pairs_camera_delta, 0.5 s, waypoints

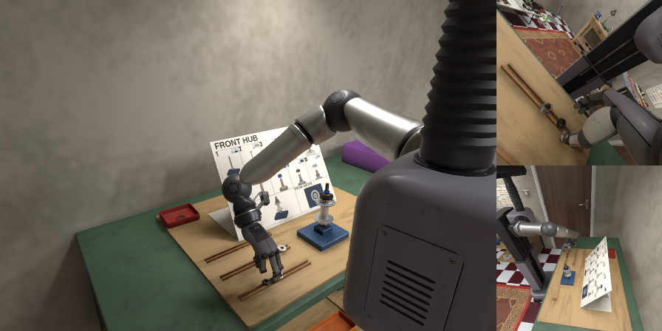R 41 243 723, 1 93 36, 58 29 -76, 44, tips 13 11 105, 20 67 106, 5 68 105, -8 34 55. Base. Camera 549, -1 -93 -37

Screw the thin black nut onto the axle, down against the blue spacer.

position x=+0 y=+28 z=+12 rotation rx=+0.3 ry=-2.5 rz=-1.0 grip=-16 thumb thumb_x=+0 thumb_y=+10 thumb_z=-1 index index_x=+0 index_y=-8 index_z=-1 middle middle_x=+0 middle_y=-7 middle_z=+0 ring ring_x=+0 ring_y=+0 ring_z=+0 | base forward=+0 left=+0 turn_left=+0.0
